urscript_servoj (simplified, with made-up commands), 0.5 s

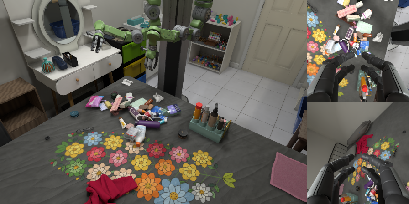R joints 69 -14 79 50 -146 106 -129, 469 -555 556, 93 15 -33, -19 -58 -79, 16, tips 18 -16 147, 18 16 147, -18 16 147, -18 -16 147. L joints -34 37 58 14 65 -146 71, 524 -143 481, -11 -7 -99, -91 40 7, 16, tips 18 16 147, 18 -16 146, -18 -16 146, -18 16 146. Torso joints 663. Base. Camera 1780 21 1163, -78 -8 -62, -13 99 3
right: servoj([1.1967, -0.2511, 1.3816, 0.8788, -2.5538, 1.8515, -2.2531])
right: rq_move(223)
right: set_thumb([0.018, -0.016, 0.147])
right: set_index([0.018, 0.016, 0.147])
right: set_middle([-0.018, 0.016, 0.147])
right: set_ring([-0.018, -0.016, 0.147])
left: servoj([-0.5940, 0.6423, 1.0201, 0.2426, 1.1423, -2.5404, 1.2410])
left: rq_move(223)
left: set_thumb([0.018, 0.016, 0.147])
left: set_index([0.018, -0.016, 0.146])
left: set_middle([-0.018, -0.016, 0.146])
left: set_ring([-0.018, 0.016, 0.146])
set_torso([0.663])
set_base([0.000, 0.000, 0.0000])

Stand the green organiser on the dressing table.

right: servoj([1.1946, -0.2548, 1.3844, 0.8824, -2.5548, 1.8505, -2.2505])
right: rq_move(222)
right: set_thumb([0.018, -0.016, 0.146])
left: servoj([-0.5915, 0.6410, 1.0238, 0.2410, 1.1449, -2.5422, 1.2408])
left: set_index([0.018, -0.016, 0.147])
left: set_middle([-0.018, -0.016, 0.147])
left: set_ring([-0.018, 0.016, 0.147])
set_base([0.009, 0.100, -0.1388])
